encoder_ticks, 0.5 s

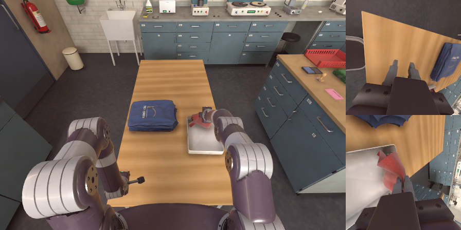R joints 1 65 35 34 1 1 -90, 726 -204 979, 69 -2 -72, 72 -3 69, 9. L joints 10 22 75 102 0 -48 81, 319 235 934, 47 8 -88, 88 0 47, 31. Torso joints 883. Base. Head 0 48. Camera 22 0 1758, 67 0 -74, 0 -100 0
2063,2793,2452,2437,2062,2057,1019,9,2163,2304,2904,3209,2049,1499,2967,31,883,0,0,2048,2048,2594

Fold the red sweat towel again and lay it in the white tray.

2063,2759,2505,2426,2062,2047,1019,5,2163,2304,2904,3209,2049,1498,2967,31,884,0,0,2048,2049,2594
